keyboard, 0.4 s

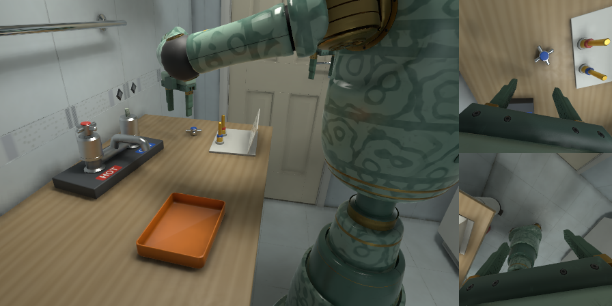R 361 205 1094, 0 100 0, 81 0 58, 110. L -157 301 903, -1 100 0, 82 1 -57, 72. Base. Camera 409, 2 45 89, 100 -3 0

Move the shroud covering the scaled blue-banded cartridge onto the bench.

L> a60 r39 s61
